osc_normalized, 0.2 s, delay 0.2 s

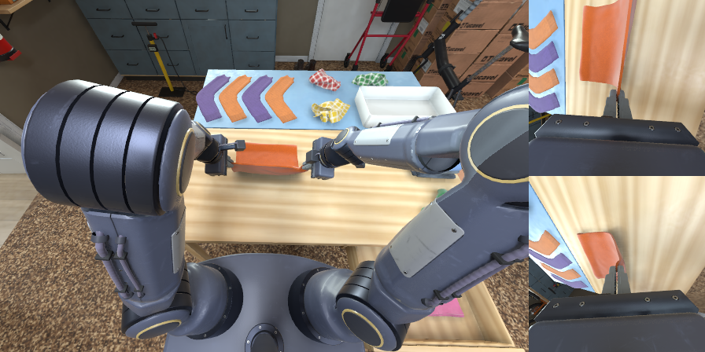R 443 -123 971, 37 30 -88, -93 6 -37, 2. L 443 129 971, 38 -20 -90, -92 -3 -38, 3. Base. Camera 42 2 1527, 54 2 -84, 3 -100 0

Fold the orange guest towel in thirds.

[-0.120, 0.002, -0.092, 0.000, 0.042, -0.003, 1.00, -0.115, -0.002, -0.091, -0.003, 0.042, 0.001, 1.00, 0.000, 0.000, 0.000]
